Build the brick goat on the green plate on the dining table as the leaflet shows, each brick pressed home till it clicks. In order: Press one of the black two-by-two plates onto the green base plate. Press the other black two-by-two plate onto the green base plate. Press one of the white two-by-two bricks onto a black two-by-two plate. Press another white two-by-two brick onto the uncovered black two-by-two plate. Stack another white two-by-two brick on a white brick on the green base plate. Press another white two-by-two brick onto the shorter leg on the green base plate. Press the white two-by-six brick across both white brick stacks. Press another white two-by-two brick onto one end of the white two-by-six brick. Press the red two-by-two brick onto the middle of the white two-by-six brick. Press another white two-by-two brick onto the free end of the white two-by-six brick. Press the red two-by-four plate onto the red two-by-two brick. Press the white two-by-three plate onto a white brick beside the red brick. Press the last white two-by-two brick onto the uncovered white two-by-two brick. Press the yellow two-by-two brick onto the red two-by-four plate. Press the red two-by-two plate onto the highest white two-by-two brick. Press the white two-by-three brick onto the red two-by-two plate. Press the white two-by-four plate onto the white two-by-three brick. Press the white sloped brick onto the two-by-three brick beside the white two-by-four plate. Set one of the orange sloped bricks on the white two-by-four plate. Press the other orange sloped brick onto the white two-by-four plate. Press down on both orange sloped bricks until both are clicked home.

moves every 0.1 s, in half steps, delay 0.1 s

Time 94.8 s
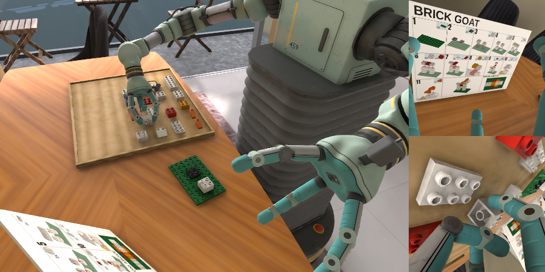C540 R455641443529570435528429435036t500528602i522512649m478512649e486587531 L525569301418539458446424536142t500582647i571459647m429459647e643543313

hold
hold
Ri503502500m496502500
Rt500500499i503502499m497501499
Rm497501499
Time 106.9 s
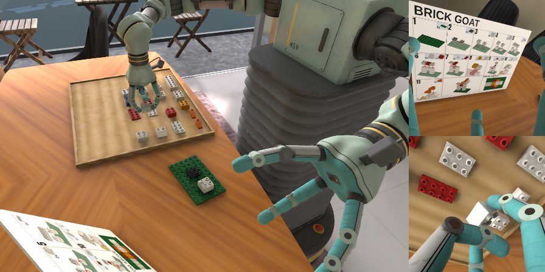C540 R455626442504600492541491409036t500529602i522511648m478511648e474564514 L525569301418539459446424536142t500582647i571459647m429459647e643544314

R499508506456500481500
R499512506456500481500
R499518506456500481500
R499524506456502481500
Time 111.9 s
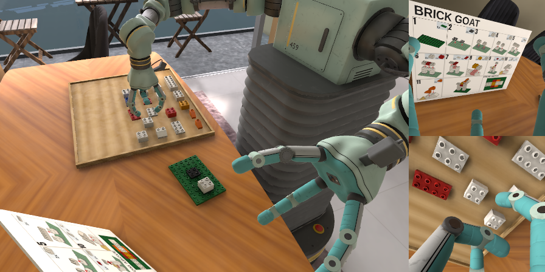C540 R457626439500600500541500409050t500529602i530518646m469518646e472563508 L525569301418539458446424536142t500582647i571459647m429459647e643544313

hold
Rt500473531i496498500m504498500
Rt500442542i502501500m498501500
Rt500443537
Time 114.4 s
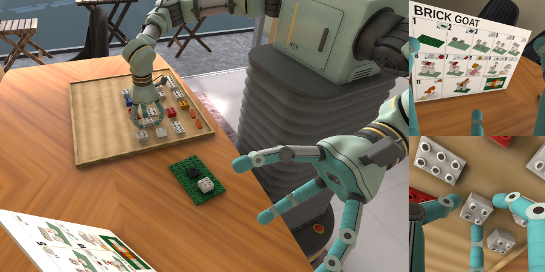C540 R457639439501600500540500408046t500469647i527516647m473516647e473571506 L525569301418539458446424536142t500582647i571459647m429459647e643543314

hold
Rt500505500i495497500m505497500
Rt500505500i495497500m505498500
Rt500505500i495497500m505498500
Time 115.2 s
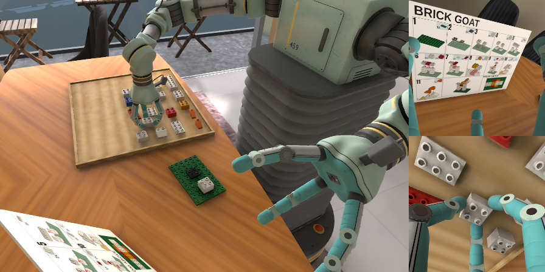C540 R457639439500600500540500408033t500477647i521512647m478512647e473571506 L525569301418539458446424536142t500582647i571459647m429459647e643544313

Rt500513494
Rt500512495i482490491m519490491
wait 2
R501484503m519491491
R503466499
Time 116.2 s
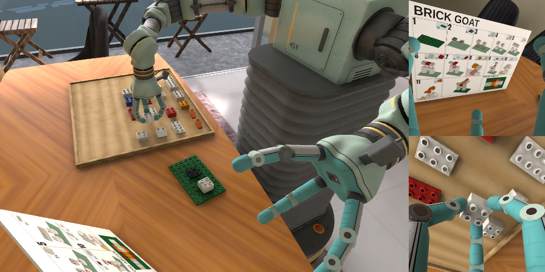C540 R459631435500600500540500408031t500478646i521511646m479512646e473567505 L525569301418539458446424536142t500582647i571459647m429459647e643544313

R586488391500488500500
R590496386500488500500
R593498385498486499500
R593498385498486499500
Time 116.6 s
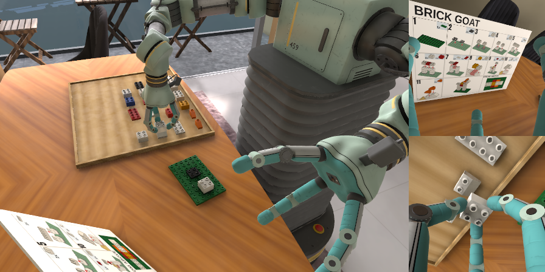C540 R473629418500600500546500411031t500478646i521511646m479512646e472566490 L525569301418539458446424536142t500582647i571459647m429459647e643543313

R591498384498486499500
R591500384498488499500
R587504389498488499500
R581508398498490499500i481491491
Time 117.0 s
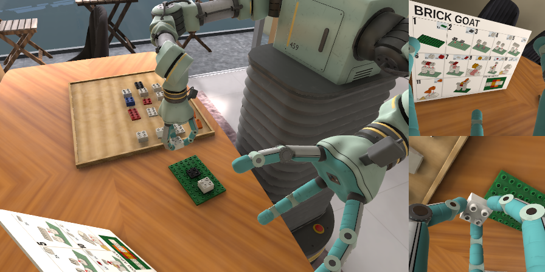C540 R487628399500600500552500415031t500478646i521511646m479512646e475567471 L525569301418539458446424536142t500582647i571459647m429459647e643543313

R564524421
R548536444500494500500
R528542471
R513540486
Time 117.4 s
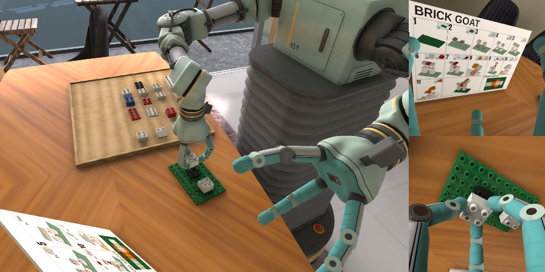C540 R497632386501600500556500417031t500478646i520512646m478512646e481570456 L525569301418539458446424536142t500582647i571459647m429459647e643543313

R503528497497500501500
hold
hold
hold
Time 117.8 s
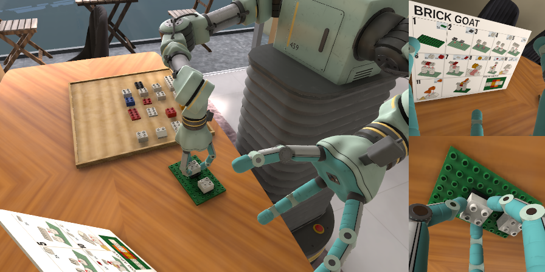C540 R498636385500600499556499417031t500478646i520512646m478512646e483573454 L525569301418539458446424536142t500582647i571459647m429459647e643543313

hold
R503506503
R504510502
R504512502
R502510501i481492491m520492491
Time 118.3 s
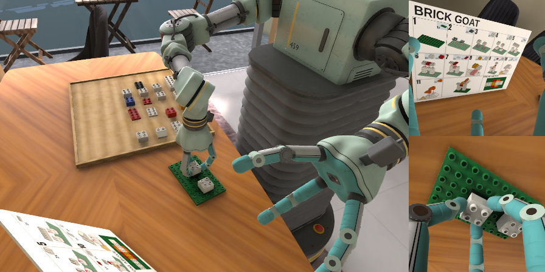C540 R498637385500600499556499417031t500478646i520512646m478512646e483573454 L525569301418539458446424536142t500582647i571459647m429459647e643543313

R498506504
R498504506
R499504506
R504506506
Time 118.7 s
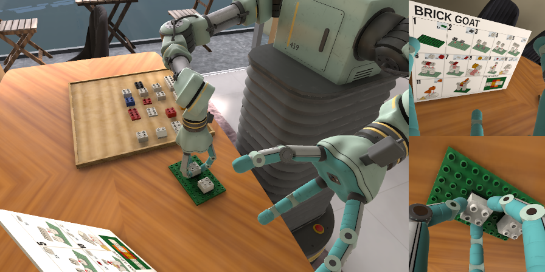C540 R498638385500600499556499417031t500478646i520512646m479512646e483574454 L525569301418539458446424536142t500582647i571459647m429459647e643543313

R503506503
R501508503
R501514503
R501520503
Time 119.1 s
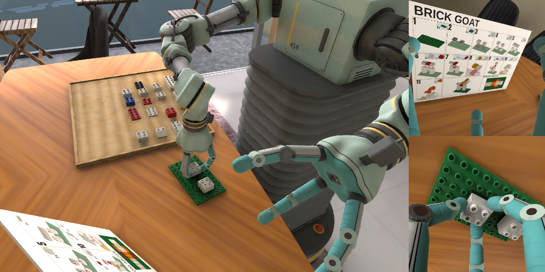C540 R498638385500600499556499417030t500479646i520512646m479512646e483574454 L525569301418539458446424536142t500582647i571459647m429459647e643543313

R501522503
R501522503
hold
hold
R501514503
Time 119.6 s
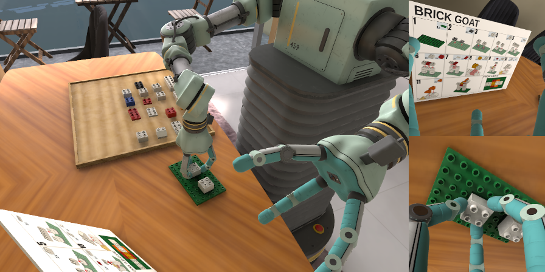C540 R498639385500600499556499417030t500479645i520512646m479512646e484575454 L525569301418539458446424536142t500582647i571459647m429459647e643543313

R501510503
R501506503
R501504503
hold
R501504503
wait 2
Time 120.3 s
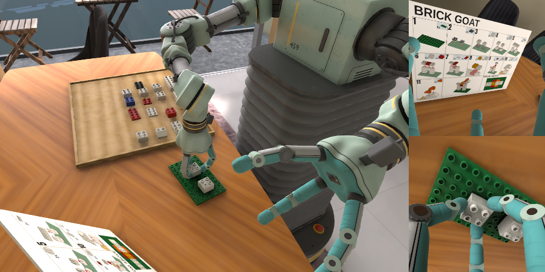C540 R498639385500600499556499417031t500478646i521512646m478512646e483575454 L525569301418539458446424536142t500582647i571459647m429459647e643543313

Rt500505498i490496496m510496496
Rt500500499i499500500m501500500
Rt500499500i501501500m499501500
Rt500497500i502501500m498501500
Rt500496500i503502500m497502500
R502502501t500496500i503502500m497502500
hold
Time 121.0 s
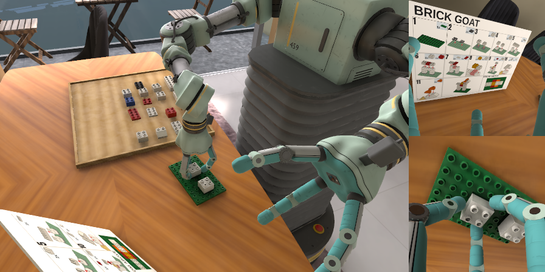C540 R498639385500600499556499417038t500475645i524514646m476514646e484575454 L525569301418539458446424536142t500582647i571459647m429459647e643543313

Rt500497501
Rt500497501i501501500
R501500503
hold
Rt500499500i501500500
R501490503
R501472503
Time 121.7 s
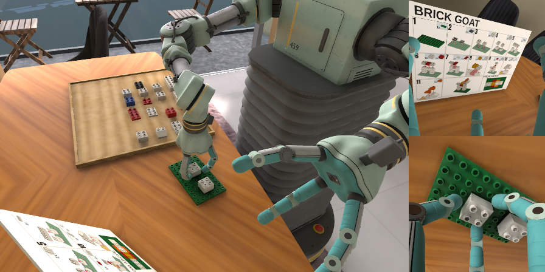C540 R498639385500600499556499417044t500470646i526515646m474515646e484575454 L525569301418539458446424536142t500582647i571459647m429459647e643543313

R494452515
R483440534500502500500
R469444563
R454460593500504500500
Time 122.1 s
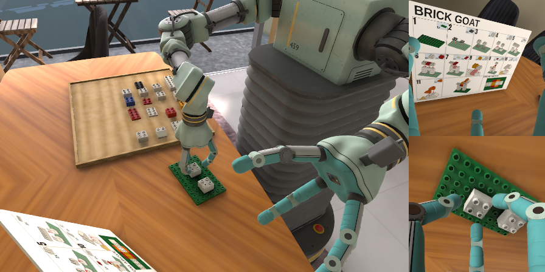C540 R497633386500600499556499417045t500470646i526515647m474515646e482571456 L525569301418539458446424536142t500582647i571459647m429459647e643543313

R442478615500504500500
R438490626500506500500
R436494629
R436496629502506501500
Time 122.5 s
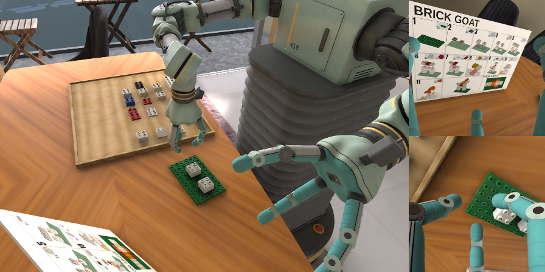C540 R489627402500600499554499416045t500470646i527515647m474515646e475567472 L525569301418539459446424536142t500582647i571459647m429459647e643543313

R436498629502506501500
R437498627503506499500
R436500629501506498500
R436498629500506500500
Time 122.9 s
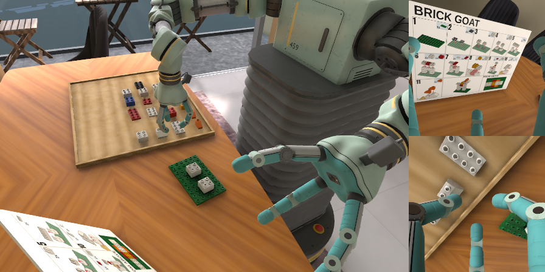C540 R478627422500600499551499414045t500470646i527515647m474515646e472566493 L525569301418539459446424536142t500582647i571459647m429459647e643543314

R436498629500508500500
R436498629502508501500
R436498629
R436498629502506501500
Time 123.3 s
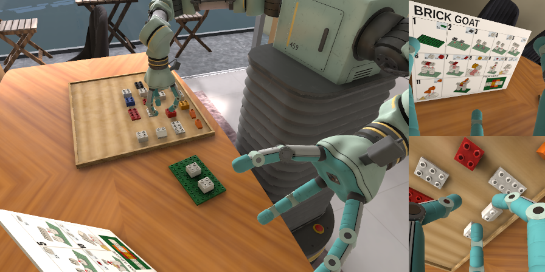C540 R468626443500600499548499412045t500470646i527515647m474515646e473564513 L525569301418539458446424536142t500582647i571459647m429459647e643544313

R436498629502506501500
R436498629500506500500
R438500626500506500500
R440500620
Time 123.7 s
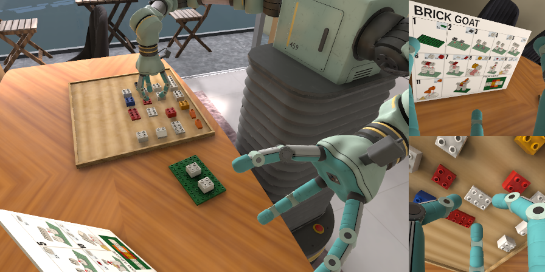C540 R457626463500600500545500411045t500470646i527515647m474515646e478561530 L525569301418539458446424536142t500582647i571459647m429459647e643544313

R447502608502504501500
R454508593
R466514570502502501500
R477522549500502500500
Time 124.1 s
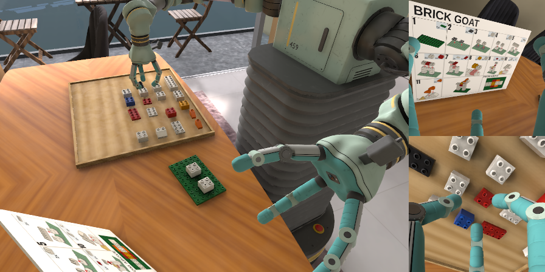C540 R448626481500600500543500410045t500470646i527515647m474515646e484560541 L525569301418539458446424536142t500582647i571459647m429459647e643543313

R487522529
hold
hold
hold
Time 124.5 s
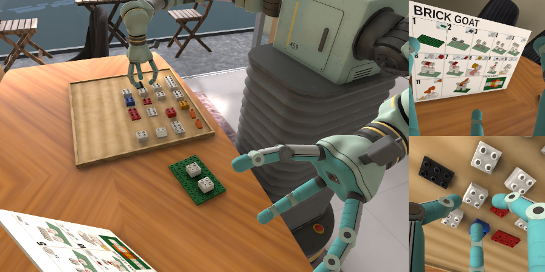C540 R445629487500600500542500409045t500470646i527515647m474515646e485561544 L525569301418539458446424536142t500582647i571459647m429459647e643543313

hold
R500518500e496498494
R498536499e495504491
R498550499
R500554500
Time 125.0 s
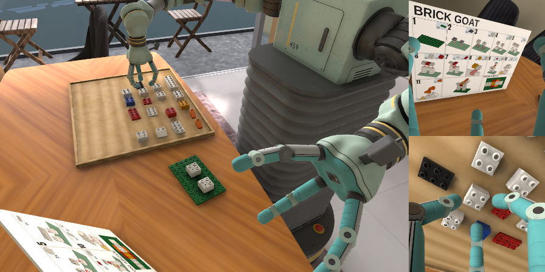C540 R445631487500600500542500409045t500470646i527515647m474515646e485561544 L525569301418539458446424536142t500582647i571459647m429459647e643543313

R500546500
R502536501
hold
R502512501
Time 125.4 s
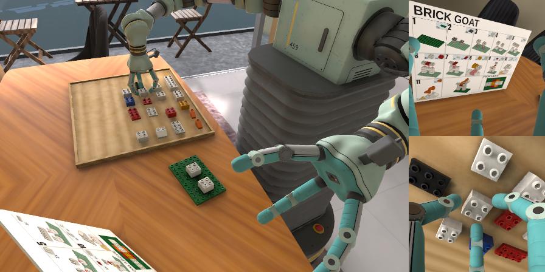C540 R444638487500600500542500409045t500470646i527515647m474515646e485564542 L525569301418539458446424536142t500582647i571459647m429459647e643544313

hold
hold
hold
Rt500504500i497498500m503498500
Ri496498500m504498500
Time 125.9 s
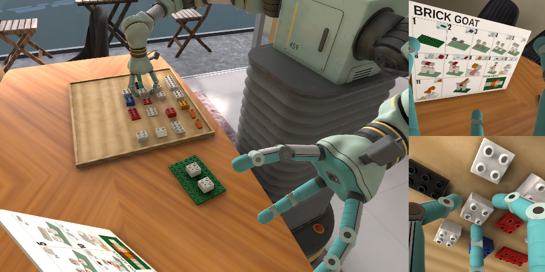C540 R444639487500600500542500409045t500470646i527515647m474515646e485564542 L525569301418539458446424536142t500582647i571459647m429459647e643544313

Rt500504500i496498500m504498500
Rt500504500i496498500m504498500
Rt500504500i496498500m504498500
Rt500504500i499500500m500501500
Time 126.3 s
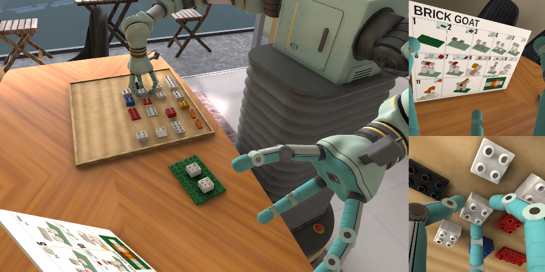C540 R444639487500600500542500409036t500474646i523513647m477513647e485564542 L525569301418539458446424536142t500582647i571459647m429459647e643544313

Rt500499500i499499500m501500500
Rt500505498i492495497m508496497
Rt500510496i485491493m515491493
Rt500514494i481489490m519489490
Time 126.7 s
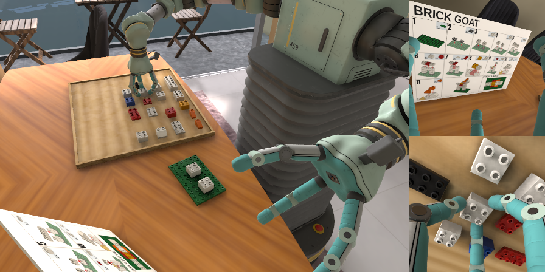C540 R444639487500600500542500409033t500477646i522512647m478512647e485564542 L525569301418539458446424536142t500582647i571459647m429459647e643544313

Rm518490491
Ri482491492
hold
hold
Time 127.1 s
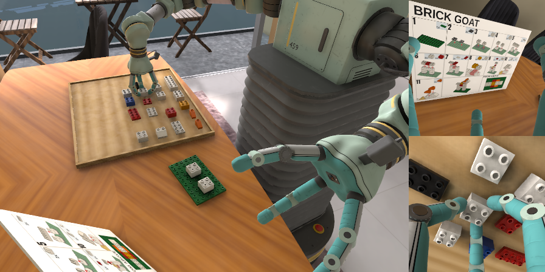C540 R444639487500600500542500409031t500478646i521511646m479511646e485564542 L525569301418539458446424536142t500582647i571459647m429459647e643544313

R502482501m518491492
R503462497
R515444476
R528442449500498500500
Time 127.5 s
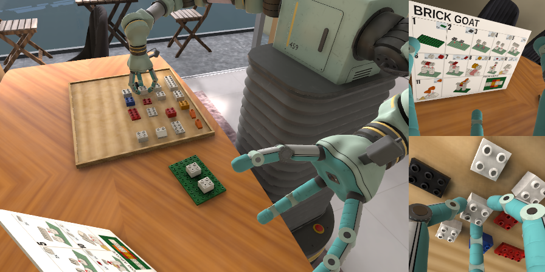C540 R444636487500600500542500409031t500478646i521511646m479511646e485563543 L525569301418539458446424536142t500582647i571459647m429459647e643544313

R547454416
R560472391502496501500
R569486375500496500500
R573494370500496500500
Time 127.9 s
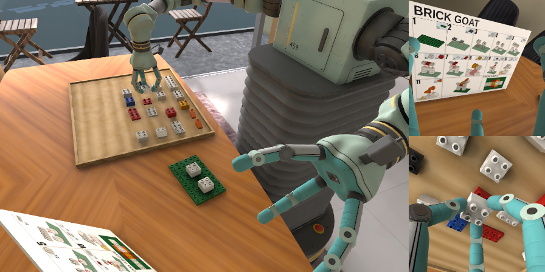C540 R452629473500600500543500410030t500478646i521511646m479511646e482561538 L525569301418539458446424536142t500582647i571459647m429459647e643543313

R574498368500496500500
R576498369500494500500
R574498368
R573498370498494499500e472502377
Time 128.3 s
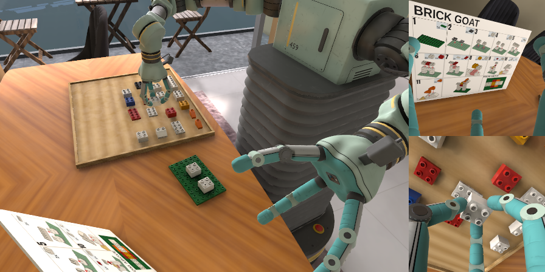C540 R463628452500600501546501411030t500478646i521511646m479511646e476563523 L525569301418539458446424536142t500582647i571459647m429459647e643543313

R573498370498494499500
R573498370500494500500
R573498370500494500500
R574498368500494500500i482492491m518492492
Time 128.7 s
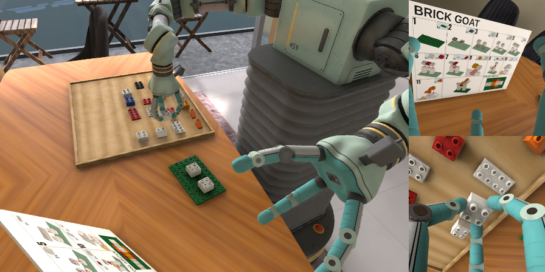C540 R474628431500600501549501413030t500478646i521511646m479511646e472564504 L525569301418539458446424536142t500582647i571459647m429459647e643544313

R573498370498494499500
R573498370498494499500
R573500370
R573498370499496502500
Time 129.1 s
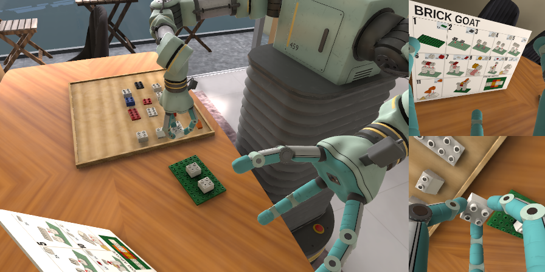C540 R486627410500600501551501414030t500478646i521512646m479512646e473566481 L525569301418539458446424536142t500582647i571459647m429459647e643544314

R573498370499496502500
R572498372499494502500
R570500378
R563504388
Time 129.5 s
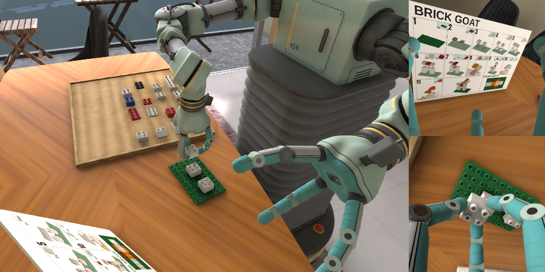C540 R497627388500600501554501416030t500478646i521512646m479512646e479566459 L525569301418539458446424536142t500582647i571459647m429459647e643544314

R553512407498498499500
R541522429
R528528455
R516528478
